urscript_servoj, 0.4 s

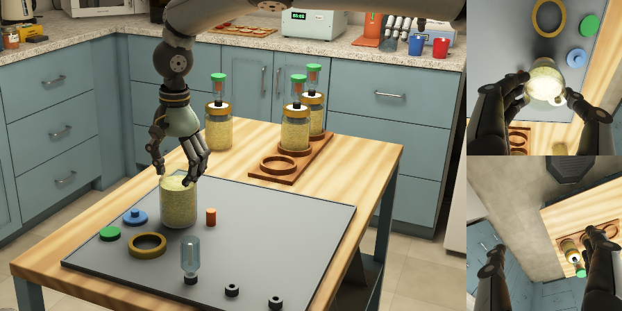R joints -36 135 38 111 -69 29 55, 492 -321 332, 0 0 -100, 0 100 0, 126, tips 0 -75 145, 23 74 147, 0 74 147, -23 74 147. L joints 98 41 -123 66 -67 17 -46, 622 400 126, -1 0 -100, 96 30 -1, 60, tips 0 39 144, 23 -32 147, 0 -39 146, -23 -31 146. Torso joints 839. Base. Camera -146 1094 615, 61 -68 -40, -74 -67 1
servoj([-0.6302, 2.3491, 0.6608, 1.9449, -1.2040, 0.5072, 0.9546]) # right
rq_move(0) # right
set_thumb([0.000, -0.075, 0.145]) # right
set_index([0.023, 0.074, 0.147]) # right
set_middle([0.000, 0.074, 0.147]) # right
set_ring([-0.023, 0.074, 0.147]) # right
servoj([1.7036, 0.7075, -2.1431, 1.1465, -1.1618, 0.2884, -0.8017]) # left
rq_move(133) # left
set_thumb([0.000, 0.039, 0.144]) # left
set_index([0.023, -0.032, 0.147]) # left
set_middle([0.000, -0.039, 0.146]) # left
set_ring([-0.023, -0.031, 0.146]) # left
set_torso([0.839])
set_base([0.000, 0.000, 0.0000])

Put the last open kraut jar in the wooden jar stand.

servoj([-0.6292, 2.3467, 0.6599, 1.9464, -1.2042, 0.5061, 0.9538]) # right
servoj([1.7674, 0.6906, -2.0984, 1.2222, -1.2402, 0.2785, -0.7244]) # left
rq_move(163) # left
set_thumb([0.000, 0.015, 0.139]) # left
set_index([0.023, -0.018, 0.144]) # left
set_middle([0.000, -0.025, 0.144]) # left
set_ring([-0.023, -0.018, 0.143]) # left
set_base([0.000, 0.000, -0.0001])
